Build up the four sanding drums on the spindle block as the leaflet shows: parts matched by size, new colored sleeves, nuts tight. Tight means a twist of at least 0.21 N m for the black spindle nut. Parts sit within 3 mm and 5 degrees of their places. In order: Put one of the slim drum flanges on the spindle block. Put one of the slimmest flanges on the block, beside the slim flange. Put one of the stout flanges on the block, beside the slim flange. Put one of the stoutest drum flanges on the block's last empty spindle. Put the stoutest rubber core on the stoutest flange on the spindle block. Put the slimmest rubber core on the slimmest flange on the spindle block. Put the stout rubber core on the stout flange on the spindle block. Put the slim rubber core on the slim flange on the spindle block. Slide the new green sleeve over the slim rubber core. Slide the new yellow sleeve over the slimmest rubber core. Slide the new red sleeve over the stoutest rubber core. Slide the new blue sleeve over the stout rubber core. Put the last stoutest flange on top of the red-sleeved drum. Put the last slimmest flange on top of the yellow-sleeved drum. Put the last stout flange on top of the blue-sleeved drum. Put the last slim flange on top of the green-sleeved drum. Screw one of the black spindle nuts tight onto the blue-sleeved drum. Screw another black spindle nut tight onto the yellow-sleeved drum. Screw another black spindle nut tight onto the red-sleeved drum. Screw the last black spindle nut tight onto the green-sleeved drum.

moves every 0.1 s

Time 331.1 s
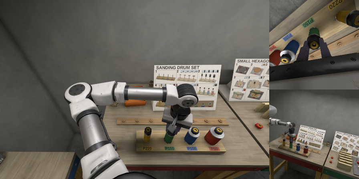C541 R548631318500600500411500545029e457577322 E500541

R500499502500557500500
R500499502500557500500
R500499502500546500500
R500499502500525500500
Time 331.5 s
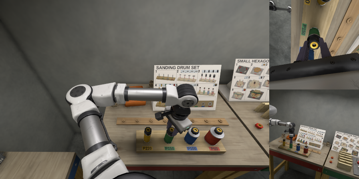C541 R548631318500600500458500591029e457579322 E500541

hold
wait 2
R500499502500500500513
hold
hold
